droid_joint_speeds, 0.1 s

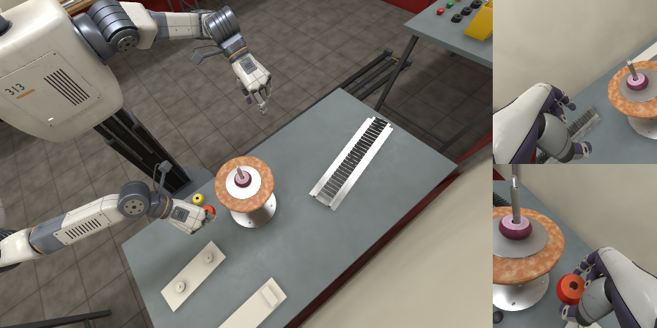R joints 66 15 -91 94 -142 53 -109, 512 121 973, -10 25 -96, 90 43 1, 33, tips 15 14 124, 15 78 125, 6 44 66, -10 41 59, -22 41 53. L joints -33 54 48 134 62 -72 16, 393 429 1127, 14 0 -99, -99 0 -14, 39, tips 15 -10 124, 15 -83 125, 7 -44 74, -10 -41 66, -21 -39 60. Torso joints 832. Base. Camera 796 190 1634, -45 17 -87, 59 80 -15

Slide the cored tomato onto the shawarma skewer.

[0.40, -0.41, 0.19, -0.04, 0.40, 0.43, 0.02, 0.81, 0.000, 0.000, 0.000, 0.000, 0.000, 0.000, 0.000, 0.000, 0.000, 0.000, 0.000, 0.000, 0.000, 0.000, 0.000, 0.00, 0.00, 0.01, 0.00, 0.00, 0.00, 0.00, 0.60, 0.000, 0.000, 0.000, 0.000, 0.000, 0.000, 0.000, 0.000, 0.000, 0.000, 0.000, 0.000, 0.000, 0.000, 0.000, 0.000, 0.000, 0.000, 0.00]
